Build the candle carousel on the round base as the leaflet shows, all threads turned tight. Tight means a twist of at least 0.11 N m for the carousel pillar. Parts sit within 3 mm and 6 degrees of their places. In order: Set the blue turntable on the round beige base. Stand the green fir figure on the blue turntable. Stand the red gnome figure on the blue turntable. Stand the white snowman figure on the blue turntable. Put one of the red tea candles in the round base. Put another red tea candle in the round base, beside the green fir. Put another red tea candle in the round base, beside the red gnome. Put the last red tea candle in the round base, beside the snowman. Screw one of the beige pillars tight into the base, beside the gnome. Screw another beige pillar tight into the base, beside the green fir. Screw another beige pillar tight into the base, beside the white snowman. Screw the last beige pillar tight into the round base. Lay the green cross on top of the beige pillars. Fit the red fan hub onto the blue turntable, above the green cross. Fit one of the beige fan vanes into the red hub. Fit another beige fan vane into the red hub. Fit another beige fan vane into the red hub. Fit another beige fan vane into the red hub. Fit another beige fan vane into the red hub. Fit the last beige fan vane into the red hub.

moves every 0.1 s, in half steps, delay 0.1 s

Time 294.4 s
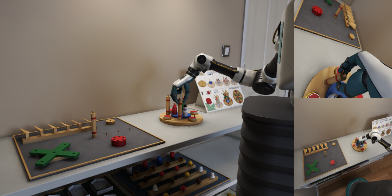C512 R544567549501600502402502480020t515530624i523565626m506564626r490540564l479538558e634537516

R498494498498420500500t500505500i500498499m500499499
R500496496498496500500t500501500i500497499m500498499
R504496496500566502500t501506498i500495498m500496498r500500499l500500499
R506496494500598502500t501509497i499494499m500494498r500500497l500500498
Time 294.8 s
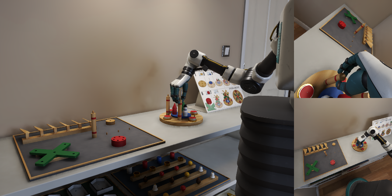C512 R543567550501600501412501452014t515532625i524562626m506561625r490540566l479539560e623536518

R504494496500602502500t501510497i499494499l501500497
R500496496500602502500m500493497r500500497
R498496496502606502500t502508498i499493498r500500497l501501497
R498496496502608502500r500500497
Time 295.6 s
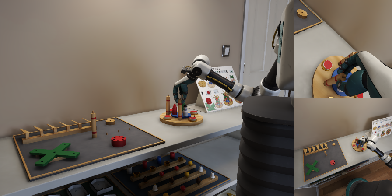C512 R543567549500600501440499580012t514533624i524560626m506560625r491540559l479539553e624554499

R498496498502620500500
R498494496502606498500t502507498i499496499m500497499
R498494496502532498500t501503500i500499500m500499500r500500501l500500501
R500494498502444498500t500499500i500501500m500501500l500499501
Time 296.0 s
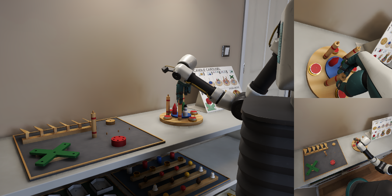C512 R543567549500600500509500600013t514532624i524561626m506560626r491541557l479540552e600558484

R504494500502394500500t500497500i500503500m500503500r500499501
R504494498502384500500t500497500i500504500m500504500
R502496498500386500500m500503500
R498496496500386498500m500502500r500500502l500500502
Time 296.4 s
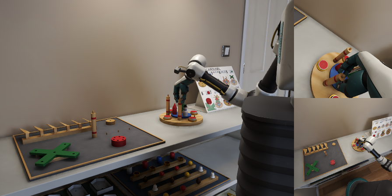C512 R543567549500600502445499583019t515529625i524564626m506563626r491540558l479539553e616558492

R498496496498390500500t500501500l500500503
R500496496498394500500t500501500r499501504
R500496498498396500500r499500504
R500494500498396500500r500500504l500500502
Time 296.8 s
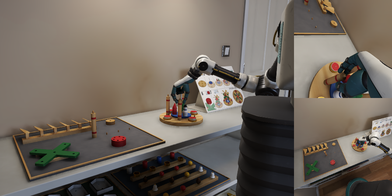C512 R544567549501600502403501523020t515529625i524565626m506564626r490540562l478539556e635543511

R498494500498398500500t500506500i500494500m500494500r500500504l501500504
R498494500498396500500
R498496500498394500500t500506499i500498499m500499499
R498496498498422500500t500502499i499496499m501498499
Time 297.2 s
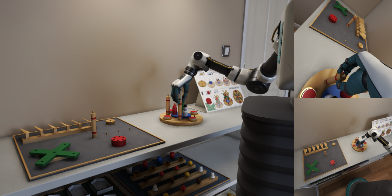C512 R543567549501600502411502454014t515533625i524562626m506561626r490540566l479539559e628537517

R500496496500462502500t500506498i499494498m500496498r500500499l500500499
Rt501511497i499492498m500494498r500500497l500500497
R504494498500500500500t500510497i499494498m500496498
R502494498t500508498i499496499m500497499r500500497l501500497
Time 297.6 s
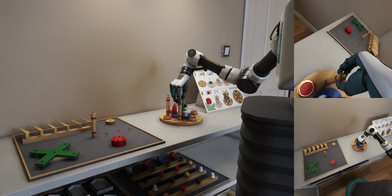C512 R543567549500600501426501433012t515533625i524561626m506560625r490540564l479539558e618536517

Rt501508498i499495499m500496499r500500497
R502496498502516500500r500500497l500500498
R502496498502556500500i499495499r500500497l500500498
R504496496500590500500l500501498
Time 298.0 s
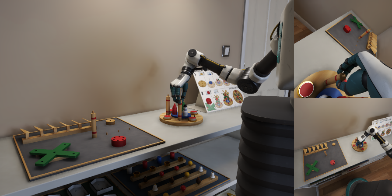C512 R543567549500600501421501439012t515533625i524561626m506560626r490540561l479539555e619536517

R504496496500604502500r500501498
R502496496500604502500t501509497i499494498m500495498l500501499
R500496496500604502500t502509497m500494497r500501498l500501498
R500496494500606502500
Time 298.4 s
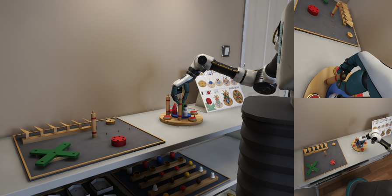C512 R543567549501600501400501503012t515534624i525561626m506561626r490541559l479541553e635537516

R500496494502608502500i498494498r500501498
R500496496502608502500t502510497
R498494496502610500500
R498494496502614500500r499501499l500501499
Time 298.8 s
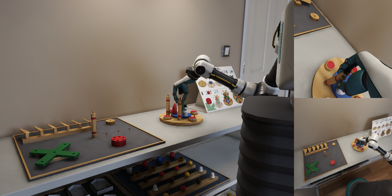C512 R543567549499600500427499569012t515534624i524561626m506561625r490542557l478541551e630551503

R498496496502618500500
R500496496500620500500
R500494496500600498500t503507498i499496499m500497499
R498494496502522498500t502502500i500499500m500499500
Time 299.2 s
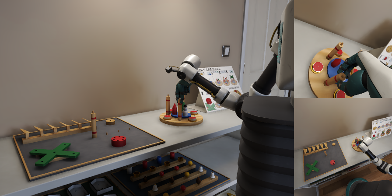C512 R543567549499600500497500600011t512534624i524561626m506559625r490542556l478542551e605559486

R500496498502440498500t502499500i500501500m500502500
R504496500500392498500t501497500i500503500m500504500
R504496500500384498500t500497500i500504500m500504500
R500496498500384498500t500498500
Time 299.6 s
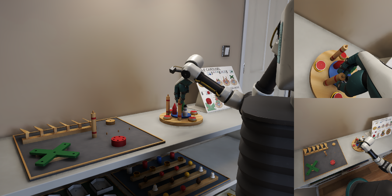C512 R543567549500600501470499595016t514531624i524563626m506562625r490542556l478542551e610559489

R498496496500386500500m500501500r500500502l500499501
R498496494498390500500t501499500i499500499r500499504l501498505
R500496496498392500500l500499503
R500496498498394500500t501500500r500498506l501498505
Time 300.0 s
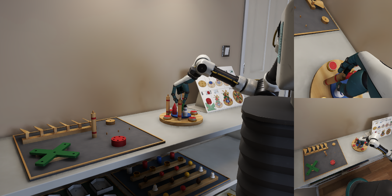C512 R543567549501600502408501539020t514529624i524565626m506564625r490542559l478541554e633547507

R500496500498396502500l500500503
R498496500498398500500t501505500i500496500m500495500r500499505l501499505
R498496500498396500500
R498496498498396500500t500505500i500501500m500500499
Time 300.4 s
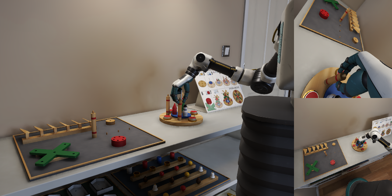C512 R543567549501600502405501469017t515532624i524564625m506563626r490540565l479539559e633537517

R500496496498426500500i500501500m500502500
Rt500504499i500497499m500496499
Rt501508497i499494499m500494499r500500497l500500497
Rl501500497
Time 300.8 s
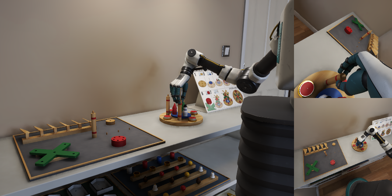C512 R543567549500600501426501433014t515533625i524563625m506562626r490540566l479539560e618536517

Rt500506498i500498500r500500497
Rr500500497l501500498
Rl500500498
Rr500500497l500500498
R502496498
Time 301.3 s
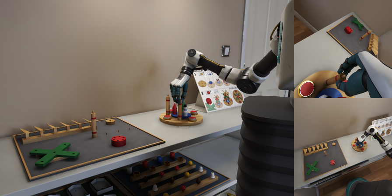C512 R543567549500600501425501434013t515533624i524562625m506561626r490540561l479539555e618536517

Rr500501498l500501498
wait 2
R502498500502542500500
R502498498502584500500r500502499
R504496496500604502500
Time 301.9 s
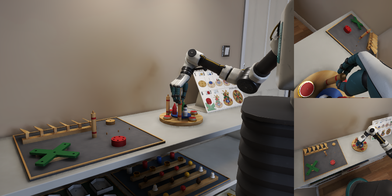C512 R543567549501600501420501440013t515533624i524562626m506561625r490541559l479540553e621536517

R502496496500604504500t501506498i499496498l500501499
R500496496500604504500t503507498i499495498m500495498r500501499
R500496494500604502500t504507498l500501499
R498496494500606502500r500500498
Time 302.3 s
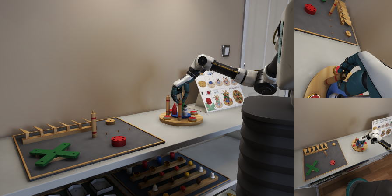C512 R543567549501600501400501498013t513534624i524562625m507562626r490542558l478541553e637538515

R498496496502608502500l500500499
R498496496502610500500i498495499m499495498
R498496496500612500500
R498498494500618500500t504508498m500498499r499501500
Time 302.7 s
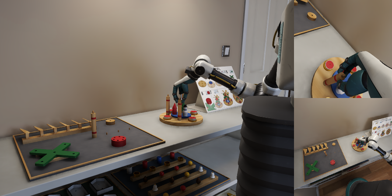C512 R544567549499600501430499571011t514534624i524562625m506559625r490542556l478541551e626553500

R496498494500620500500t506507498i499494498m500501500
R494496494500614498500t506506499i499496499m500499500
R496496496502546498500t502503500i500498500m500499500
R498496498502462498500t500499500i500501500m500500499r501499500
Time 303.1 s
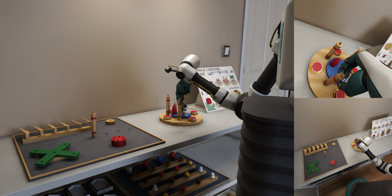C512 R544567549499600500502500600011t512534624i524562625m506558624r490543556l478541551e601559484

R504498500500438506500t500498500i500503500m500503500
R506498500499466518500t500496499i500505499m500505500
R504498498497496530500t501491500i500508500m500511501r500498502l500500502
R504500496496506536500t501492500i500505500m500510501r500498506l500499503
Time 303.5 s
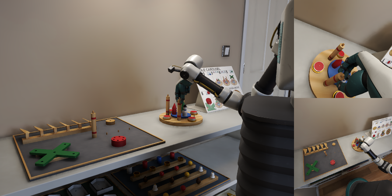C512 R544567549494600500480499598016t513531624i523565625m506560624r491542556l478541551e610559488

R506500496494508540500t502495500m500507501l501497504
R508500498494508540500t501498500l501498505
R508500498494508540500r500500502l500500503
R508502498494508540500r500500502l500501503
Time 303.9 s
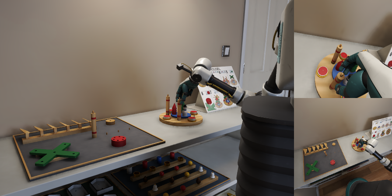C512 R543567549469595498486498599031t514524624i524570625m506570625r491540562l479539556e627558492

R506502498494508542500l500500502
R506502498494508540500t501500500r500500502
R504502496494508536500r500500502
R504502496495506528500l501500501
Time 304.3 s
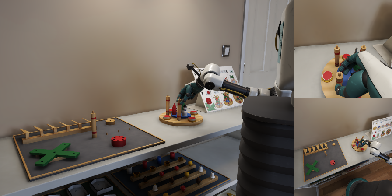C512 R544568549444583497492499600032t514523624i524570625m506570625r491540564l478539559e645553496

R502500498497504518500
hold
hold
hold
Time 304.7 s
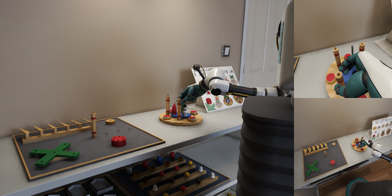C512 R544568549433574496495500600032t515523624i524570625m506570625r491540566l479539560e652550497

hold
hold
R498500498
R496500500
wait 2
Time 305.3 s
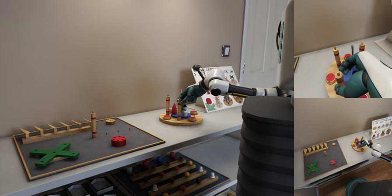C512 R544568549433574496495500600032t515523624i524570625m506570625r491540566l479539560e651551496

hold
R496496496502500500500
R494494494t500507499i500496499m500497499r499500499l500500499
Rt500504500i500495500m500496500r499500500l499500500
R496496496l500500501
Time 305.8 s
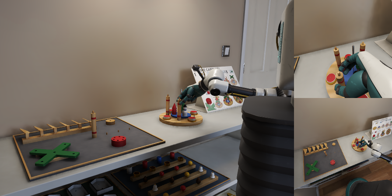C512 R543568549433574497495500600030t515524624i524569625m506569625r490540566l479539559e650552496

R498498498t500502501i500497501m500497501r500500501l500500501
Ri500495500m500496500l501500500
Rt500503500i500495500m500496500
Rt500505500i500494500m500495500
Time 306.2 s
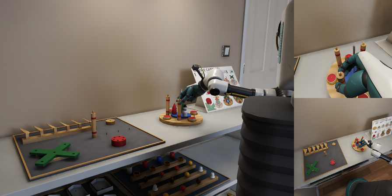C512 R543568549433574497495499600021t515528624i524564626m506564625r490540566l479539560e650552495

Ri500499500m500496500
Rt500504500m500501500
Rt500507498i499493498m500496498r500500499l500500499
Rt501518494i498487496m500490496r500500497l500500498
Rt503528488i497482493m499484493l500500497
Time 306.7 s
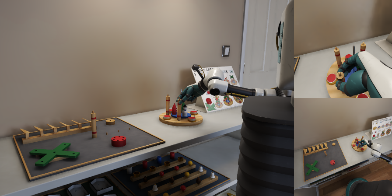C512 R543568549433574497495499600014t515533624i524561626m506562625r490540566l479539559e650552495

R498498498500502500500t503528487r500500497l501500497
R498498496500514500500t503529487i497482493m499485493r500500497
R500498494500528500500r500500497l501501498
R500496492500536500500r500500497l500500498
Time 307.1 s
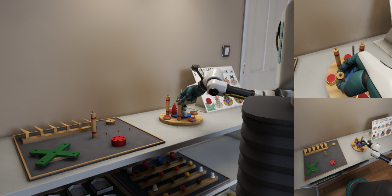C512 R543568549433574499498500600011t515534624i524560625m505560625r490540562l479539556e648554494

R498498492500540500500l500500498
R498498492500542500500t505528488r500501497l500500498
R498498492500544500500
R498498492500544500500m500484492r500501498l500501498
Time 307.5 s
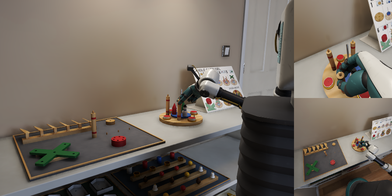C512 R543568548436574518527500596011t513534624i525559626m506561625r490540558l479540553e634563481

R496498494502544500500
R496498494502544500500
R496498494500542500500t508527489m498482492r500501499l500501499
R496498496500540500500
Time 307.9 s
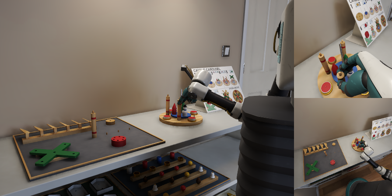C512 R543568548444574536554500584011t513535623i526560626m508563626r490541557l478541552e619567470

R496498496502538500500
R498498496502534500500t509527488i495481492m497481490r499502499
R498496494502530500500
R500496494500518500500
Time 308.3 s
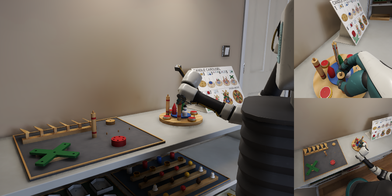C512 R542568548454574549573500569011t514534623i527558626m509563626r490543556l478541551e607566466

R500494496500508500500t507521492i495488495m497485493
Rt502507498i498496499m498494498
Rt500499500i500501500m500501500r500499500
R502496496t500497500i501503500m501502500
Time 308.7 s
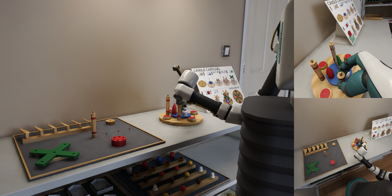C512 R542568548457574551577500564012t513534623i526558626m509563626r490543556l478542551e603565465

Rt501495500i500505499m501504499
Rt501490500i499512499m499507499r500500503l501499504
Rt501493500i498510499m498505499r500499503l500499503
Rt501496501i497505500m497502500r500498507l501498506
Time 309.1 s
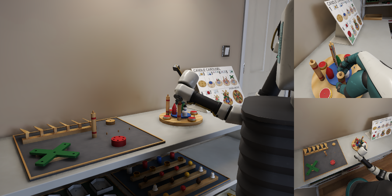C512 R542568548457574552577499564028t514526624i527568625m509570625r490542558l478541553e603565465

Rm498499500r500500504l500500503
Rr500500504l500500503
Rr500500502l500500502
Ri500499500r500500502
Rr500500502
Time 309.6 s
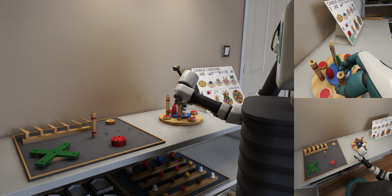C512 R542568548457574552577500564031t515524625i524570625m507570625r490541564l478540558e603565465

Rl501500501
Rr500499501
Rr500499501
R502496498
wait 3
R500478498
R500458498
R500444498
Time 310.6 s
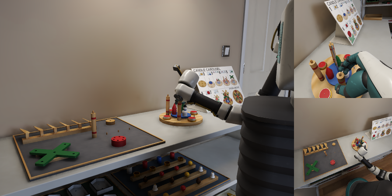C512 R543567548457574552577499564030t515524625i524569625m507570625r490540566l479540559e603565465

R502444496t500499500i500501500m500501500
R502446496
R500452498
R500468498
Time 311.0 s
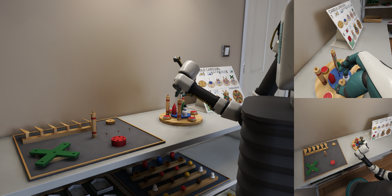C512 R543557548457574552577500564032t514524625i524570625m507570625r490540566l479540559e599564468

hold
hold
hold
B501502505
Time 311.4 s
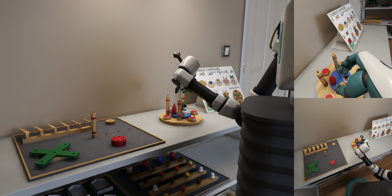C512 R543553548457574552577500564032t514523625i524570625m507571625r490540566l479540559e598563469

B505508519
B510515536
B513520549
B513521551
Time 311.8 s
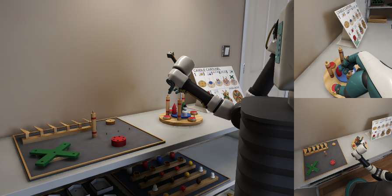C512 R529553540453574548572500570032t514523625i524570625m507571625r490540566l479540559e591563465

B511518543
B507511525
hold
hold
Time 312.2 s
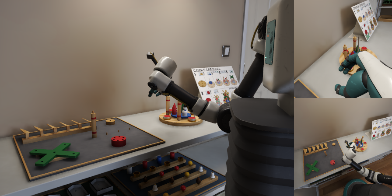C512 R508553526449574544564499577032t514523625i524570625m507571625r490540566l479540559e577563458

hold
hold
hold
hold
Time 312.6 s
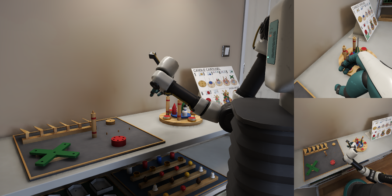C512 R510553528449574543564500577032t514523625i524570625m507571625r490540566l479540559e577563459

hold
hold
hold
R486498491502490496500
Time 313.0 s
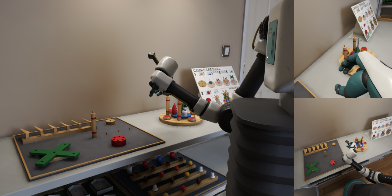C512 R509553527449574543564500577032t514523625i524570625m507571625r490540566l479540559e577563458

R467498484504478490500
R453500476503470486500
R449500477503466484500
R449500477503462482500
